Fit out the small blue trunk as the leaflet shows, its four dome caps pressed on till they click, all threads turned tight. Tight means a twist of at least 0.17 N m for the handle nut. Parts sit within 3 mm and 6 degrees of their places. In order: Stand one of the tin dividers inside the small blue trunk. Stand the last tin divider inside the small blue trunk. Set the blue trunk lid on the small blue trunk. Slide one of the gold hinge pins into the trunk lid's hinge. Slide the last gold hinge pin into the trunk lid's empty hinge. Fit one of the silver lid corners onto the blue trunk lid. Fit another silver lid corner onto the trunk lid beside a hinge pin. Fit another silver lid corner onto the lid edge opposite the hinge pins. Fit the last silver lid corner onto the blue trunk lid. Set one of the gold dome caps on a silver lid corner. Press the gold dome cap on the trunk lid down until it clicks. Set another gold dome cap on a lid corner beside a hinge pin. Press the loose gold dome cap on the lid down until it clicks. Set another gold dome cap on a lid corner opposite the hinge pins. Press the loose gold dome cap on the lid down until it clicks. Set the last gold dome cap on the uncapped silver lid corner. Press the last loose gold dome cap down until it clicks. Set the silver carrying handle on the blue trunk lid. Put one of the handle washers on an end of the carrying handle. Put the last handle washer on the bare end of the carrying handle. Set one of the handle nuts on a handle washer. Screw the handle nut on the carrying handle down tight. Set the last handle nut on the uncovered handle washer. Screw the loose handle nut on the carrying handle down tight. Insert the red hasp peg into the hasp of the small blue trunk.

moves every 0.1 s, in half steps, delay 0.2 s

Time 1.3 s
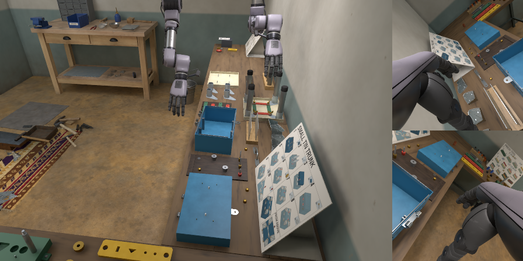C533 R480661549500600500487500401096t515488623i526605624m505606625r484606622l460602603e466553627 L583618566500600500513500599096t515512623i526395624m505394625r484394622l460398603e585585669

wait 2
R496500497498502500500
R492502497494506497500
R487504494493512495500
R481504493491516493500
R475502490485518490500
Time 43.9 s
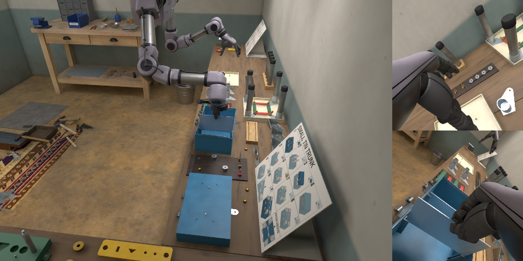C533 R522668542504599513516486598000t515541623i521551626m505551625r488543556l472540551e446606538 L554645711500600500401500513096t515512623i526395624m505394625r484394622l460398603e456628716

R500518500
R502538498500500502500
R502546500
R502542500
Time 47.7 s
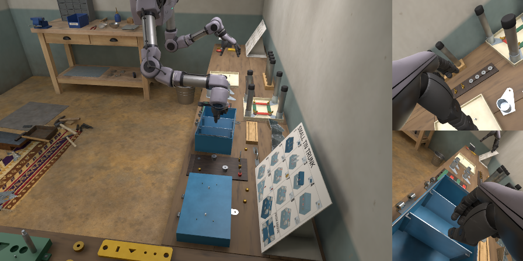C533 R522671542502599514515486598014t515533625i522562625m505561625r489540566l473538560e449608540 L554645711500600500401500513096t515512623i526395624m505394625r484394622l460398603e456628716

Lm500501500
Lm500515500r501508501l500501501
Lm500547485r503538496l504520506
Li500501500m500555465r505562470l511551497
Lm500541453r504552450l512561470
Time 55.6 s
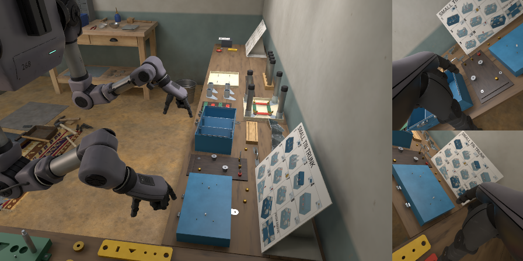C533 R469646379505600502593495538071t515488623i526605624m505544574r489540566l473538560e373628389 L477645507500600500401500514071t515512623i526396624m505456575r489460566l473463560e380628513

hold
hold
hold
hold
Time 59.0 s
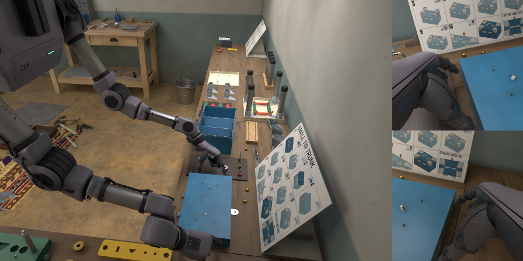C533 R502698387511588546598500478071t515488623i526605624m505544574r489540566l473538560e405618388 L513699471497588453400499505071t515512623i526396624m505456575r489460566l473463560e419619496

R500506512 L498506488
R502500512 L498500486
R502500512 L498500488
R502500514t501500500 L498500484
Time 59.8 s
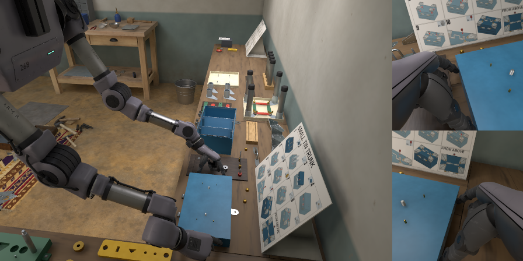C533 R503701389511589545597500477072t512488623i526605624m505544574r489540566l473538560e406618390 L513701469498589454400500503071t513512623i526395624m505456575r489460566l473463560e419618494

Rt506500501 Lt505500500
Lt506500500
Rt507500501i500498501 Li500502501
Ri500496501 Lt507500501i500504501
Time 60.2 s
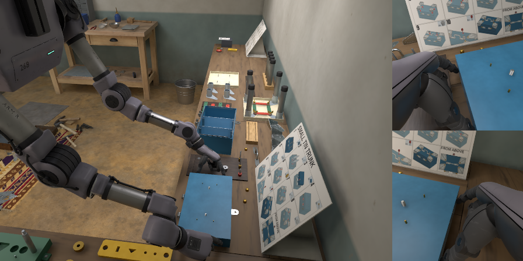C533 R503701389511589545597500477072t512488623i526605624m505544574r489540566l473538560e406618390 L513701469498589454400499503072t512512622i526395624m505456575r489460566l473463560e419618494

Rt508500500i500495501 Lt508500501i500505501
Ri499494501 Li499506501
Rt509501501i499493502 Lt508499501i499506502
Ri499492502 Lt509499500i499508502
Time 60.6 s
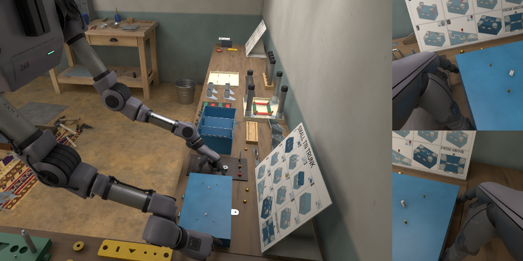C533 R503701389511589545597499477072t512487622i526605624m505544574r489540566l473538560e406618390 L513701469499589454400500503072t512513623i526395624m505456575r489460566l473463560e419618494

Rt510502501i499490503 Li499510503
Rt510503501i499489503 Lt509498501i499511503
Rt511503501i499488503 Li499511503
Rt511504502i499488503 Lt509497502i499512503
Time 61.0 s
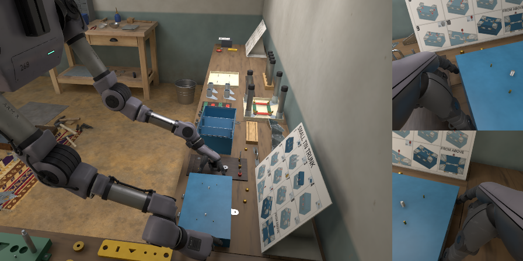C533 R503700389512589545597499477073t513486622i526603625m505544574r489540566l473538560e406618390 L513701469499589454400500503072t514513622i526397625m505456575r489460566l473463560e419618494

R499502522t511505502 Lt510497502
Ri499489502 Lt510496502i499512502
Rt511506502 Lt510495502i499511502
R499498522t511507502 L493498479
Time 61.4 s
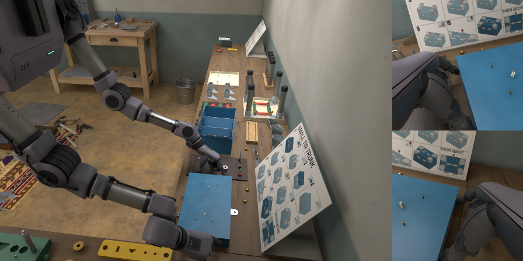C533 R503700388512589545597498477072t514485622i525601626m505544574r489540566l473538560e406618390 L514700469499589454400501503072t514515622i525399626m505456575r489460566l473463560e419618494

R499490522 L493488479t510494502
R501474524 L495474478t510493502
R505456523t510504501 L499456478t511494502
R505444523t511504501 L499444478t511494502
R503438524 L497438476
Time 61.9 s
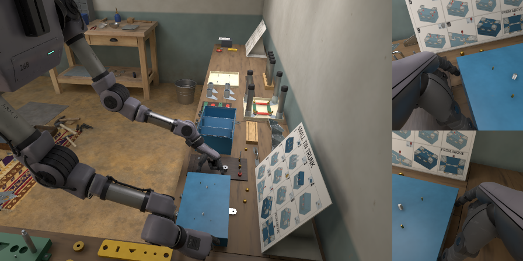C533 R503697388511589544597499477068t515487622i525598626m505544574r489540566l473538560e402620391 L513697469498589455400500503069t514513622i525402626m505456575r489460566l473463560e416620494

R503436524 L497436476t511493502
R505436522 L499436476
R505434522 L499434476
R503434522 L499436478
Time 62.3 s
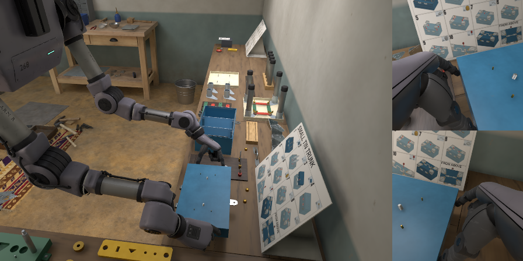C533 R502684388511589544597499477068t515488622i525598626m505544574r489540566l473538560e397622392 L513684469498589455400500503069t514513622i525402626m505456575r489460566l473463560e410622493

R503442524 L497442478t512493502
R505454523 L499452478
R505470522 L499470478t512492502
R503484522
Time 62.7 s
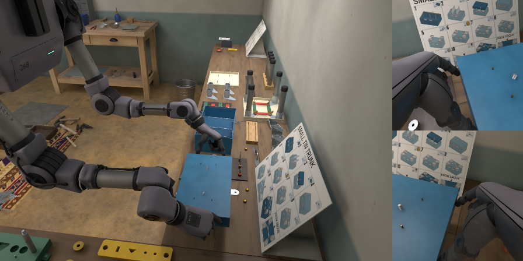C533 R502671388511589544597499477068t514488622i525598626m505544574r489540566l473538560e395623393 L513671469498589455400500504069t514513622i525402626m505456575r489460566l473463560e409623493

Rt512503500 L497496478
Lt512493502
Lt512495501
Rt512503501 Lt512497501
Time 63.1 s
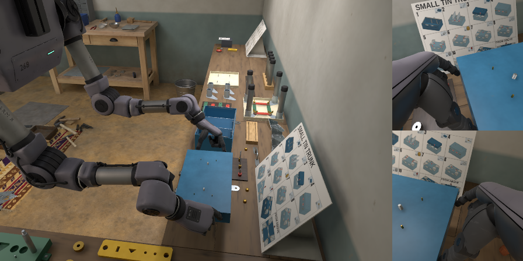C533 R502668388511589544597499477068t515488622i525598626m505544574r489540566l473538560e395623393 L513669469498589455400500504068t514512623i525402626m505456575r489460566l473463560e409623493

hold
Lt513497500
R505498523
hold
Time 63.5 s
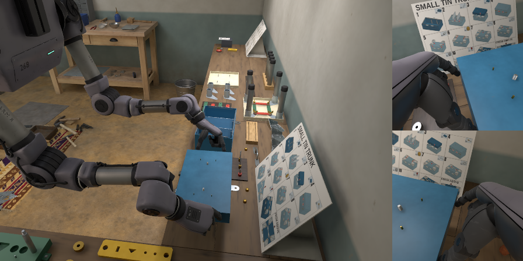C533 R502668388511589544597499477067t515488622i525597626m505544574r489540566l473538560e395623393 L513669469498589455400500504068t514513622i525403626m505456575r489460566l473463560e409623493

hold
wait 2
Lt513498500
Rt512502500
Rt513501500 Lt514499500
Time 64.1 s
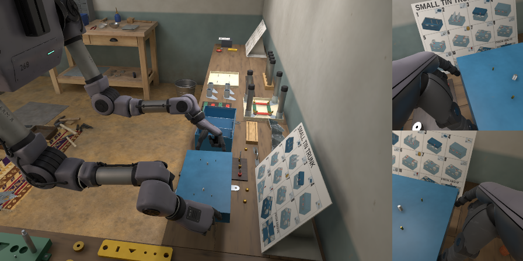C533 R502668388511589544597499478066t515490623i525597626m505544574r489540566l473538560e395623393 L513669469498589455400500504066t515510622i525402626m505456575r489460566l473463560e409623493

hold
Rt513502500
hold
hold
Rt513501500
L497498476
hold
Lt514498500
hold
Lt515498500
hold
Rt514502500
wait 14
Rt515501500
hold
B500503500
B500510500
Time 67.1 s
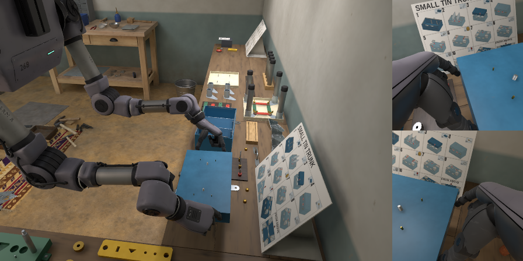C533 R502668388511589544598499478066t515489622i525597626m505544574r489540566l473538560e395623393 L513668469498589455400500504066t515511622i525403626m505456575r489460566l473463560e409623493

Rt515502500 B500519500
B501528500
B501535500
B501543500
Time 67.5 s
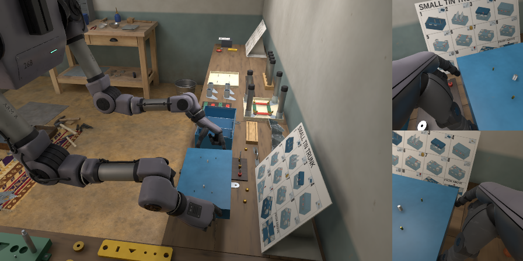C533 R503668395511589544598499478066t515489622i525597626m505544574r489540566l473538560e396623400 L514668476498589455400500504066t515511622i525403626m505456575r489460566l473463560e410623500

B501549500
B501554499
B501559499
B501563500
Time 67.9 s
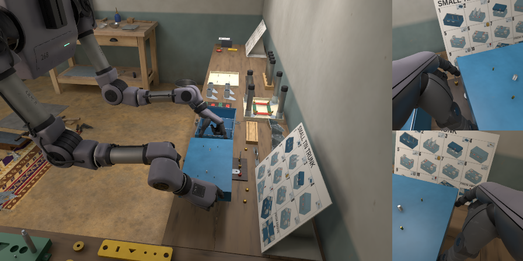C533 R507668416511589544598499478066t515489622i525597626m505544574r489540566l473538560e400623421 L517668497498589455400500504066t515511622i525403626m505456575r489460566l473463560e413623521

B501566500
B501570500
B502569500
B502570500
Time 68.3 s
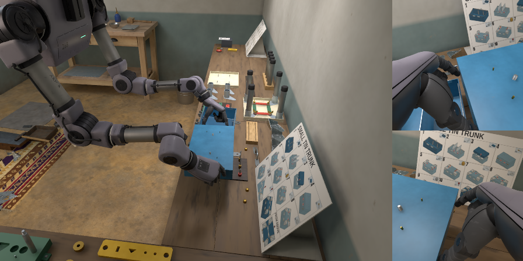C533 R511668445511589544598499478066t515489622i525597626m505544574r489540566l473538560e404623450 L522668526498590455400500504066t515511622i525403626m505456575r489460566l473463560e417623549

B501569499
B501568499
B501563500
B501559500
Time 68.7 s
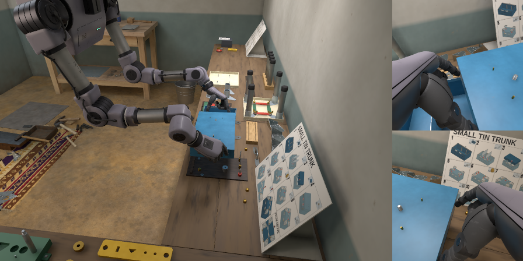C533 R516668475511589544597499478066t515489622i525597626m505544574r489540566l473538560e409623480 L527668556498590456400500504066t515511622i525403626m505456575r489460566l473463560e422623579

B501556500
B501551500
B501543500
B501536499
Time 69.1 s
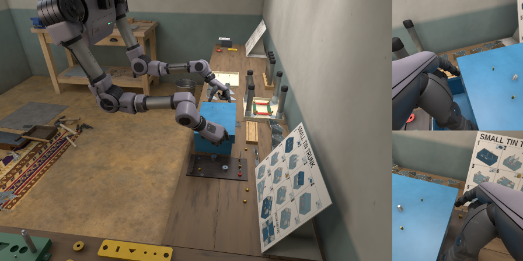C533 R520668499511589544597499478066t515489622i525597626m505544574r489540566l473538560e413623504 L530668580498590455400500504066t515511622i525403626m505456575r489460566l473463560e426623603

B501529499
B500521500
B500511501
hold
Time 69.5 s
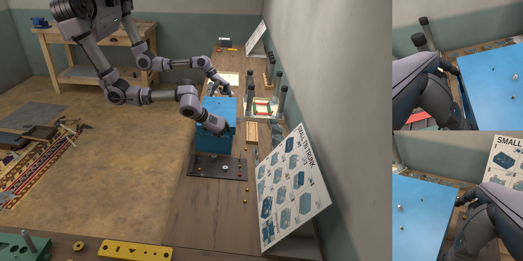C533 R522668512511589544597499478066t515489622i525597626m505544574r489540566l473538560e415623517 L533668593498590456400500505066t515511622i525403626m505456575r489460566l473463560e428623616

hold
hold
hold
hold
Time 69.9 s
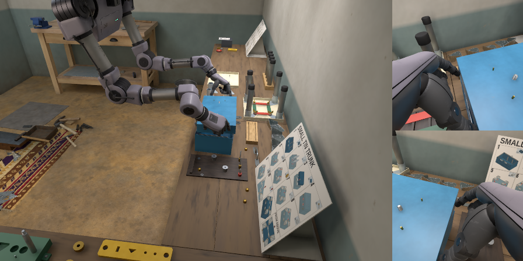C533 R522668512511589544597499478066t515489622i525597626m505544574r489540566l473538560e415623517 L533668593498589455400500505066t515511622i525403626m505456575r489460566l473463560e428623617

hold
hold
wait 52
R502502526506502499500 L501500478496504501500
R498504527506504499500 L503502477
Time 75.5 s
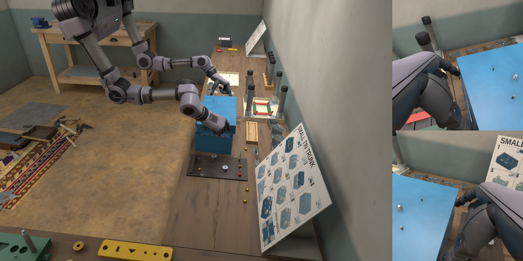C533 R522668512511589544597499478066t515489622i525597626m505544574r489540566l473538560e415623517 L533668593498589455400500504066t515511622i525403626m505456575r489460566l473463560e428623617

R496504527508504501500 L503502479496506501500
R498504527508504501500 L503502477496506501500
R498506527506504499500 L505502477496506503500
R498506527506504499500 L503502477
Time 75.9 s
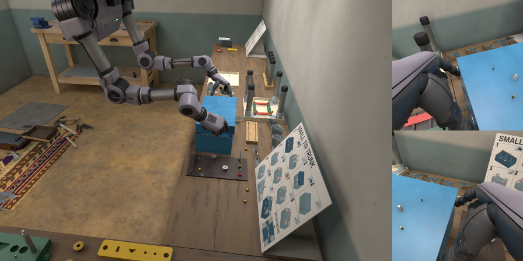C533 R520670513512589545597500475066t515489622i525597626m505544574r489540566l473538560e413623519 L534669594496590456400500508066t516511622i525403626m505456575r489460566l473463560e430622618

R500512526 L501510478
R503516524 L499518478494502501500
R505512523 L497514476
L497504476
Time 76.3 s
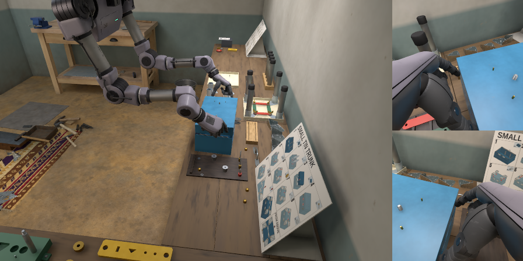C533 R519672513513589545596500473066t516489622i525597626m505544574r489540566l473538560e412624519 L535671594495590457401500511066t516511622i525403626m505456575r489460566l473463560e432622619

Rt514502500
hold
hold
hold
Rt513502500
hold
hold
Lt513498500
hold
hold
Lt513498501
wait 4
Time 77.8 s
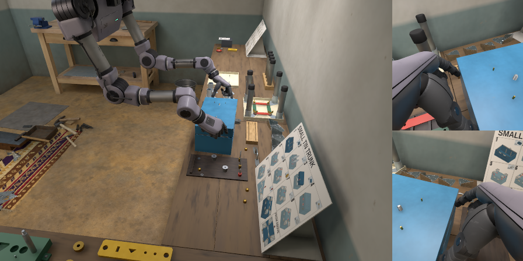C533 R519673513513589545596500473066t516489622i525597626m505544574r489540566l473538560e412624519 L535672594495590457401500510066t516511622i525404627m505456575r489460566l473463560e432622619

hold
hold
Lt512498500
hold
Rt512502500
hold
hold
Rt512502501
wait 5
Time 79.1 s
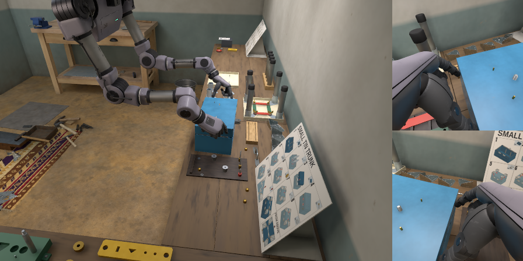C533 R519673513513589545596500473066t516489623i525596627m505544574r489540566l473538560e412624519 L535672594495590457401499510066t516511623i525403627m505456575r489460566l473463560e432622619

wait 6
Lt511498500
hold
hold
Rt511502500
hold
hold
Rt511503501
hold
hold
Rt511503500
Rt511502500
hold
hold
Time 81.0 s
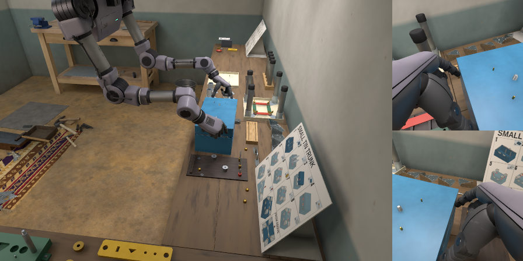C533 R519673513513589545596500472066t515489622i525596627m505544574r489540566l473538560e412624519 L535672594495590457401499510066t515511622i525403627m505456575r489460566l473463560e432622619

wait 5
R503498522504500501500 L497502476494502503500
R501496524502500502500 L497504476492502503500
R503498524 L497506478
R503504524 L495506479
R505506521 L497506476
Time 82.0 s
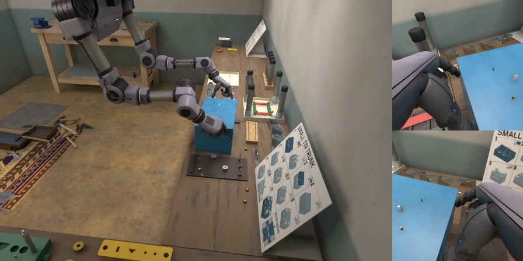C533 R519673513512589543596501472066t515489622i525597627m505544574r489540566l473538560e412624520 L535673594494589456401499510066t515511622i525403627m505456575r489460566l473463560e433621619

R505506521 L497508476
R503510522 L497508476
R503508522 L495506477
R503504522
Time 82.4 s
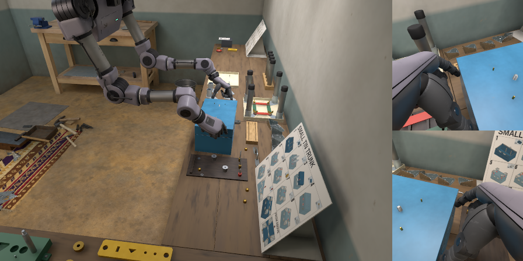C533 R519674513512589544596501472066t515489622i525596627m505544574r489540566l473538560e412624520 L535674594494589456401498510066t515511622i525404627m505456575r489460566l473463560e433621619

L495504477
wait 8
Li499505501
hold
hold
hold
hold
Li499504501
hold
hold
Li500503500
Li500502500
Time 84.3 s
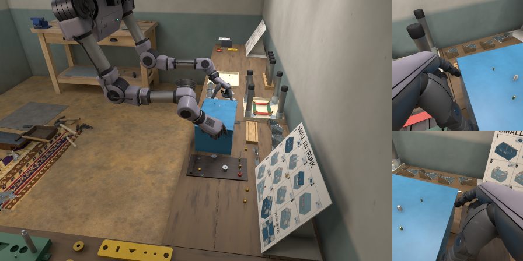C533 R519674513512589544596501472066t515489622i525596627m505544574r489540566l473538560e412624520 L535674594493589456401498511066t515511622i525404627m505456575r489460566l473463560e433621619

Li500501500
hold
hold
hold
Rt510502501
hold
hold
Rt510503501
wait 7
Li500501500
hold
hold
Lt511498501
hold
R503502518 L495504482
R499502506 L497504492i500502500
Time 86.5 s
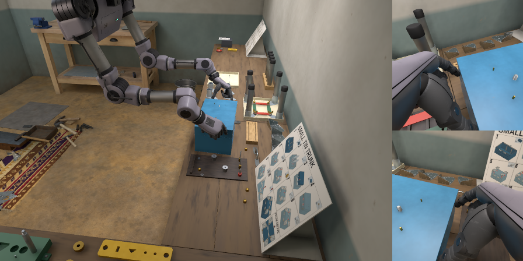C533 R519674513512589544596501472066t515489623i525596627m505544574r489540566l473538560e412624520 L535674594493589456401498511066t515511622i525403626m505456575r489460566l473463560e433621619

R497502494i500495501 L499502504
R496502484t509502500 L502502516
R497500480i501508499 L505500518t507499500i501494499
Rt500501500i501512498 L504500512t504499500i501491499
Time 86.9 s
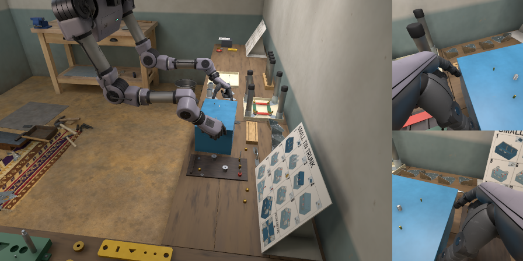C533 R519674512512588545596501473063t521490623i524591628m505544574r489540566l473538560e411624518 L535675595493589454401498512064t521510623i525406626m505456575r489460566l473463560e434621621

Rt493498500i501511497 Lt493502500i501491498
Rt491497500 Lt490503500
Rt493497500i500504499 Lt491502500
hold
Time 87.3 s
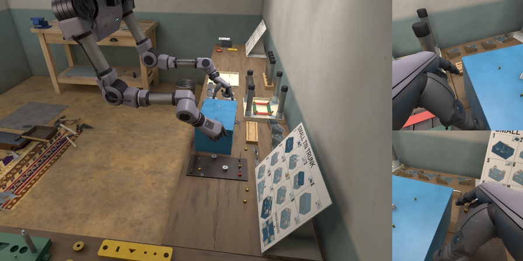C533 R518674510512588546596501472067t520490623i525601626m505544574r489540566l473538560e411624516 L535675597493588454401498511069t522511623i526396625m505456575r489460566l473463560e434621622

Lt498500500
hold
R499488496t500503501i500497501 L500490502
R497466492t500506502i500493501 L501468508
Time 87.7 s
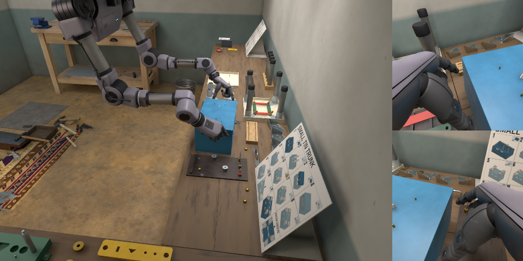C533 R518674510512588545596501472071t515488623i526604625m505544574r489540566l473538560e411624516 L535675597494588454401498511071t515512623i526395624m505456575r489460566l473463560e434621622

R489450481500498502500t500509501i499490500 L498446516502500500500
R473452469500496502500t500511501i499490500 L492430529506500499500
R453470456498492502500t499511500i499491500 L482426543510498499500
R432500445498486502500t499510500i499491500 L470432559516498498500
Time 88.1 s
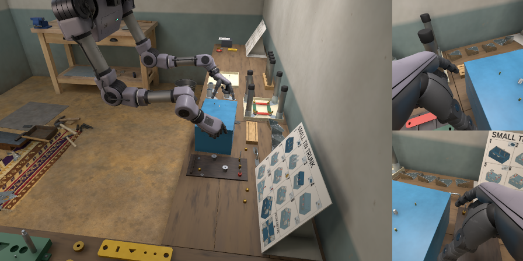C533 R517667507511588546596501473058t515496625i525594626m505544574r489540566l473538560e408625513 L535666600494589455401499511071t515512623i526395624m505456575r489460566l473463560e432622625

R419520439496482503500t500510500i499490500 L459438566520498497500
R414528437496482503500t500510500i499491500 L457444569522498497500
R417530439498482502500t500509500i499490500 L460444570521498495500
R416530437498482502500t500508500i499490500 L458442571521498495500
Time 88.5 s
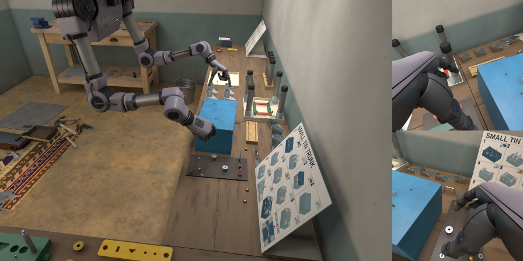C533 R501667495505590544599502483039t515508625i524582626m505544574r489540566l473538560e395626498 L528652612497594466400500509071t515512623i526395624m505456575r489460566l473463560e425624632

R414528437496484503500t500508500i499489500 L456442571522498497500
R414528437496484503500t500508500i499493500 L458444571522498497500
R417528439499482504500t500509499i499494499 L460444570522498497500
R416530437497482505500t500502499i499494499 L458442571522498497500
